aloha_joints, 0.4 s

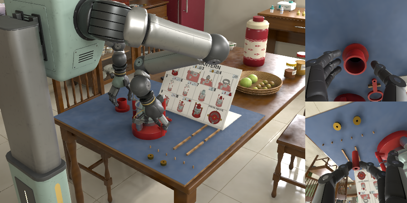R joints 70 35 -118 131 -83 -64 115, 354 -187 158, 44 -7 -90, 18 98 1, 11, tips 0 -16 144, 23 83 144, 0 13 145, -23 84 143. L joints 78 29 -124 72 -49 2 -58, 554 253 66, 0 0 -100, 96 -27 0, 72, tips 0 46 145, 23 -44 146, 0 -45 147, -23 -44 146. Torso joints 888. Base. Camera -575 -951 863, 68 59 -44, 65 -76 -3
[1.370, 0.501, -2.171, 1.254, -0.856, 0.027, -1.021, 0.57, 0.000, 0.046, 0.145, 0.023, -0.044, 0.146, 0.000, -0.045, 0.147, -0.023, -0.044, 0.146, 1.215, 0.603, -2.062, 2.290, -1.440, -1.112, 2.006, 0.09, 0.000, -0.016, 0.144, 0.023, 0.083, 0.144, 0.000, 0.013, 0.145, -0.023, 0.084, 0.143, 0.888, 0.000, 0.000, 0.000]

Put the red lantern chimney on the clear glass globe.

[1.369, 0.502, -2.171, 1.255, -0.855, 0.027, -1.021, 0.58, 0.000, 0.046, 0.145, 0.023, -0.044, 0.146, 0.000, -0.044, 0.147, -0.023, -0.044, 0.146, 1.397, 0.358, -2.235, 2.305, -1.459, -0.970, 2.289, 0.00, 0.000, -0.005, 0.139, 0.023, 0.088, 0.140, 0.000, -0.004, 0.138, -0.023, 0.089, 0.139, 0.889, 0.000, 0.000, 0.000]
